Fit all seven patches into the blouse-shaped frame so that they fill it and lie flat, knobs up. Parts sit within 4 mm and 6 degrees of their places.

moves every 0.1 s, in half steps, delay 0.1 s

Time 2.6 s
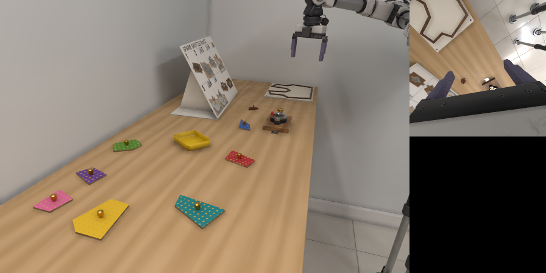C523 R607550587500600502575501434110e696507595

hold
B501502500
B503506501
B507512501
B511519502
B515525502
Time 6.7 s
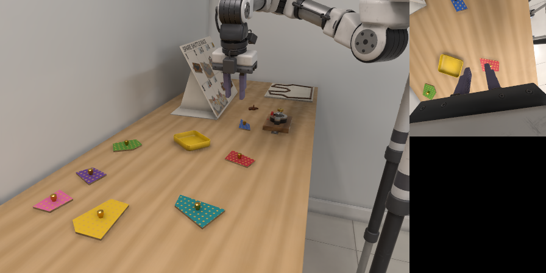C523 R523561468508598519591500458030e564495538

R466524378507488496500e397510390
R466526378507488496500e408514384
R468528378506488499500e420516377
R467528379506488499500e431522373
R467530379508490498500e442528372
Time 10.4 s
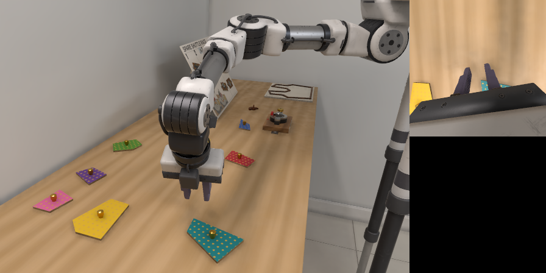C523 R498588394507592538598500482030e527516453

R493472463
R493490465501500502500
R496498475
R498500488
hold
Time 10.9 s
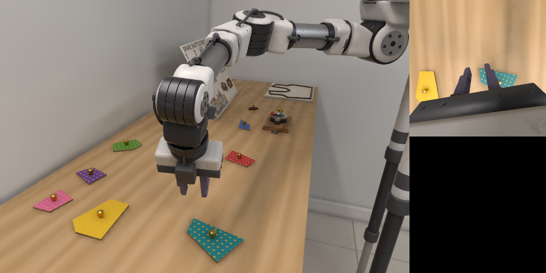C523 R497585386507592538598500482030e529516445

hold
hold
R509510479
R520520457502500499500
R530530443504498498500
R533536443504500498500
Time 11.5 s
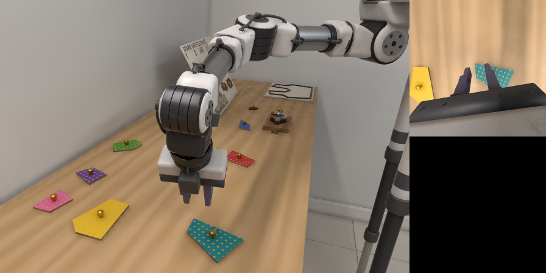C523 R500587381507592539598500482030e530518441

R530540454504500498500e522524445
R524544469
R516538487503500501500
R509530500
R504516503
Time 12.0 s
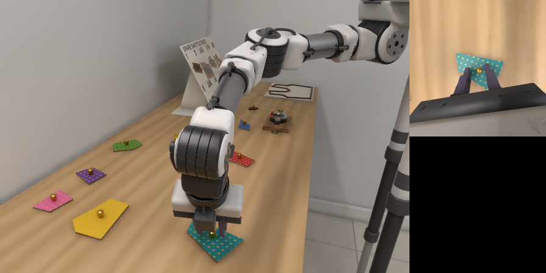C523 R506597372508591542598500482030e534524429

hold
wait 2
R500498500500500500470
hold
R500500500
hold
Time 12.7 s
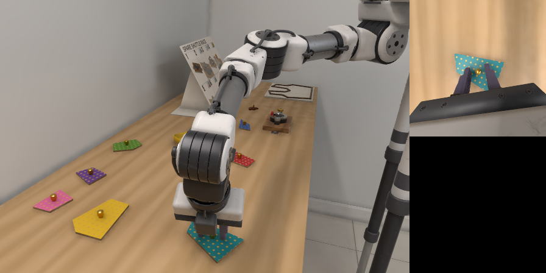C523 R506598372508591542598500482030e534525429

hold
hold
hold
hold
R501484502
R500456504
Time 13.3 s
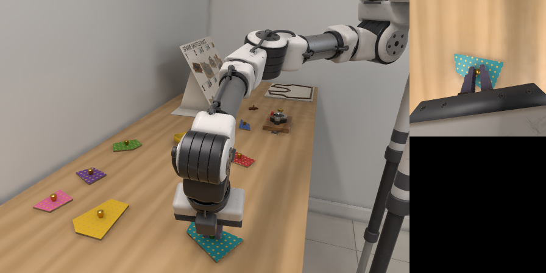C523 R506597373508591542598500482012e534525430

R500426525498498501500
R505404559e470430580
R509410597499496498500e466426614
R515434624501496497500e476416629
R519466640501494497500e487428639
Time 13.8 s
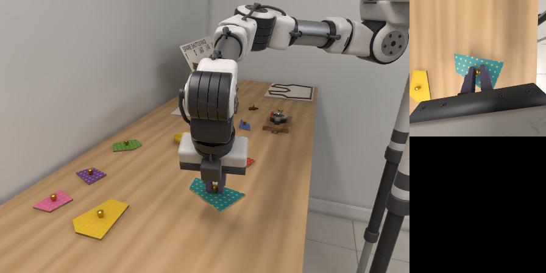C523 R508579387506591541599500485012e529513445

R523486647e497444642
R526496649500496500500e506462642
R525498648500494500500e518468638
R527498647501494497500e530472639
R532500647501494497500e539484640
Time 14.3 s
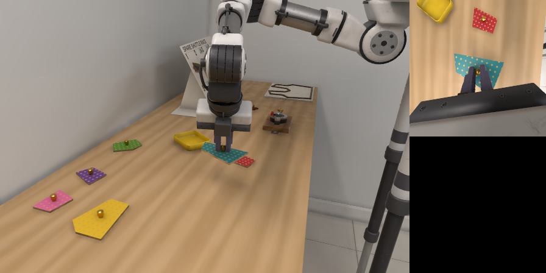C523 R514576424503591541599501490012e529499481

R533500646500494500500
R535500645500494500500
R537498644500496500500e578478628
R539498643502496499500e590474620
R540500642500494500500e603474610
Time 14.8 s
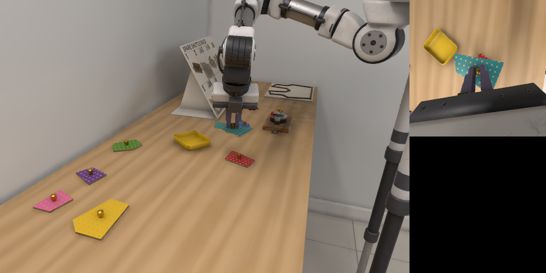C523 R523577462502591542600501495012e543494516

R542500641500494500500e616490610
R544500640500494500500e629506608
R546498639500494500500e644524602
R547498638500494500500e655516584
R549500637500496500500e660498561
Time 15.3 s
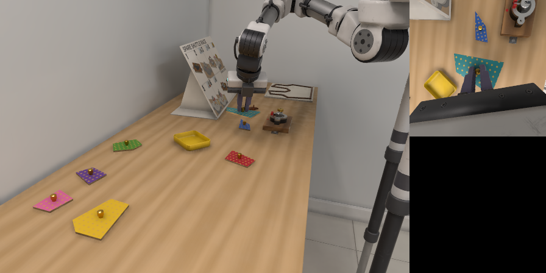C523 R534577498499591541600500501012e575493544

R552500638502496499500e664496543
R554500637503494501500e673520534
R555500636501494502500
R559500634500494500500
R561500633500494500500
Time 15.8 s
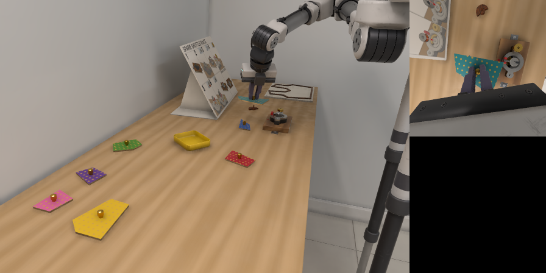C523 R548577534498591541600500506012e618496556

R562500632501494502500
R563500634501494502500e618494461
R565500633502494499500e597494461
R566500630502494499500e582498462
R569500628e572506465
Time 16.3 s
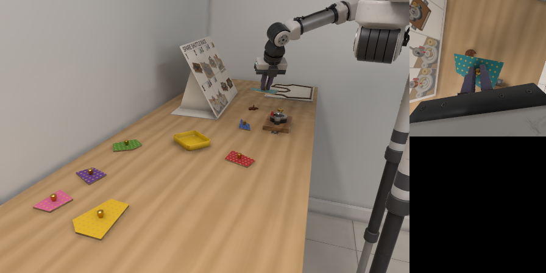C523 R567577572495591541599500512012e655496546

R572502629501494502500e560508468
R574502628501494502500
R577502625500494500500
R577500625500494500500
R578502624500494500500e520520491
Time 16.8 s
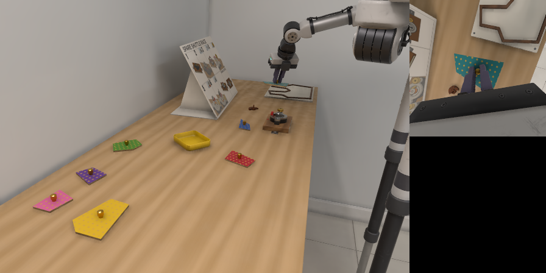C523 R587577605493591541599500517012e667500540

R580502623502494499500e511524499
R584502621502494499500e503528505
R584502621500494500500e495536512
R584506618500494500500e486538517
R584510618501494502500e475544525
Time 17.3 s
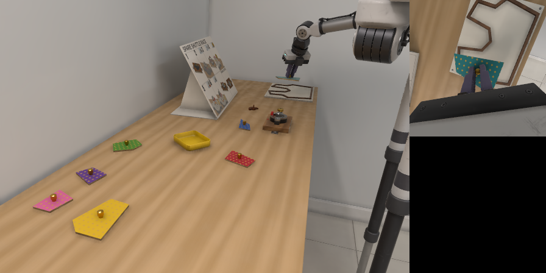C523 R607577633491591540598500521012e668506541

R572526600
R552550572502496499500
R528562539
R509556516
R499536503
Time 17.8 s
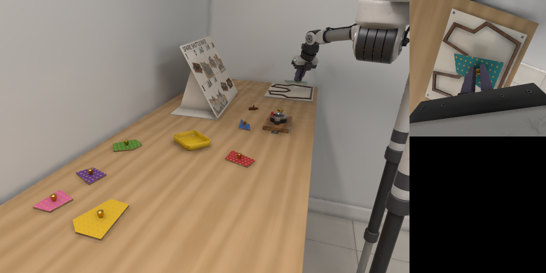C523 R622588652490591541597500525012e662520546

R496518500
R497504499
hold
hold
R513506500502502499500
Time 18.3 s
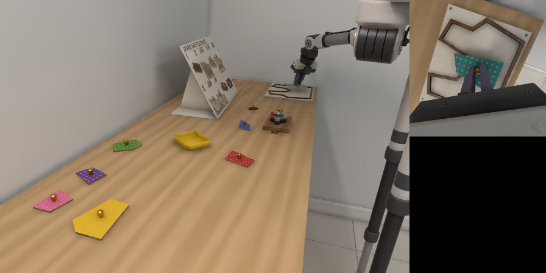C523 R621590652490591541597500525012e662522546

R525514500504502500500
R530516500504502500500
R523512501503502501500
R512506501
R504502500
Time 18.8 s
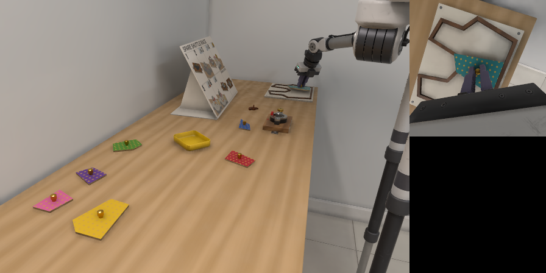C523 R627593652491590543597499523012e664523545

hold
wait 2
R503504501e498492501
R503508501e498498501
R501510502
R500512500
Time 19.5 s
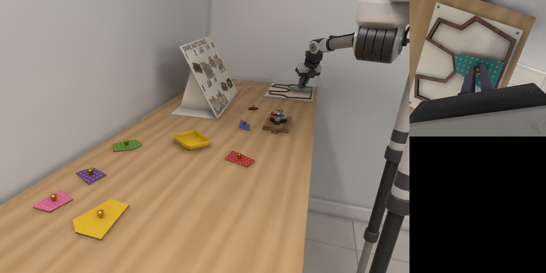C523 R627594652491590543597499523012e664524545

R500510500
R500510500
hold
hold
R499502498
hold
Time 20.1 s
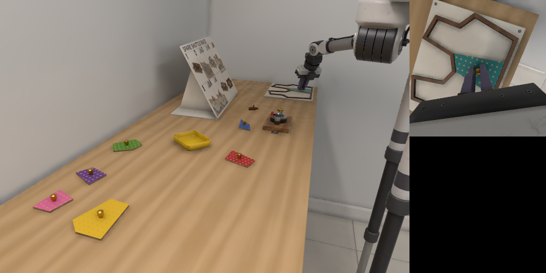C523 R627596653491590543597499523012e664525545

R499502498500500500518
R500502500
hold
hold
hold
